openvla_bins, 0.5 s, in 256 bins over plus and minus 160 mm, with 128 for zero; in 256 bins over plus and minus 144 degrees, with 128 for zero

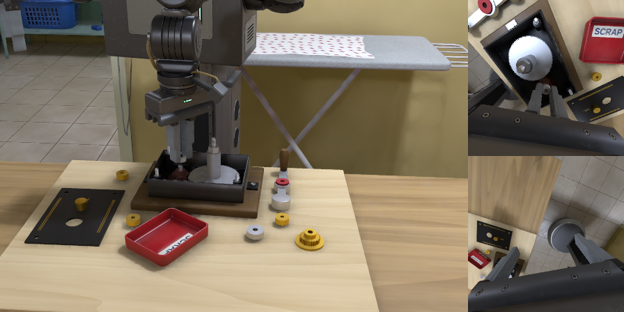R -419 -227 1007, 0 90 44, -48 -39 78, 110. L -95 -6 948, -1 89 45, -74 30 -60, 16. Base. Camera 1390, 1 -89 -45

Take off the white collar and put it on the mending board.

128 128 128 128 128 128 255 164 163 59 128 117 122 0 128 128 128
